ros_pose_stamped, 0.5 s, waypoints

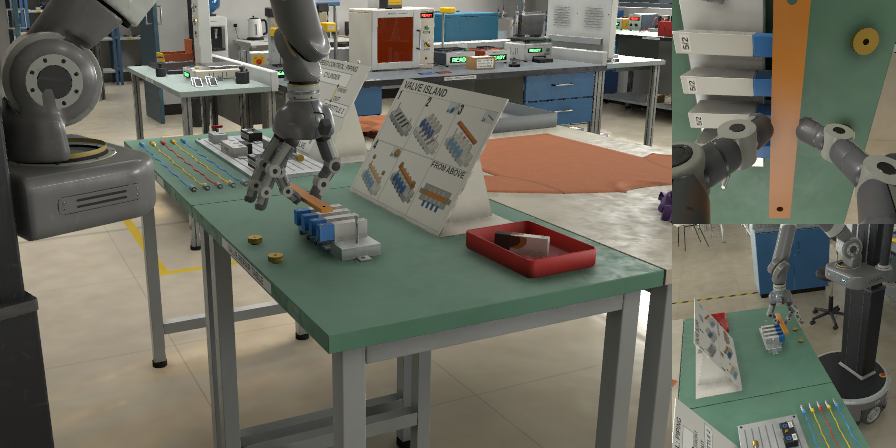R 570 82 909, 0 0 -100, -94 34 0, 16, tips 0 -21 175, 30 98 175, 0 19 178, -30 99 175. Camera -409 -1048 1289, 65 70 -29, 73 -69 -1
pose: {position: {x: 0.5702, y: 0.0824, z: 0.9095}, orientation: {x: -0.574, y: 0.819, z: 0.002, w: 0.001}}
gripper: {position: 0.0164}
thumb: {thumb_x: 0.0000, thumb_y: -0.0206, thumb_z: 0.1752}
index: {index_x: 0.0303, index_y: 0.0983, index_z: 0.1746}
middle: {middle_x: 0.0000, middle_y: 0.0191, middle_z: 0.1776}
ring: {ring_x: -0.0303, ring_y: 0.0991, ring_z: 0.1747}

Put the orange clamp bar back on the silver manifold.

pose: {position: {x: 0.6290, y: 0.0604, z: 0.9053}, orientation: {x: -0.573, y: 0.819, z: 0.001, w: 0.001}}
gripper: {position: 0.0020}
thumb: {thumb_x: 0.0000, thumb_y: -0.0102, thumb_z: 0.1712}
index: {index_x: 0.0303, index_y: 0.0947, index_z: 0.1761}
middle: {middle_x: 0.0000, middle_y: 0.0022, middle_z: 0.1715}
ring: {ring_x: -0.0303, ring_y: 0.0963, ring_z: 0.1760}
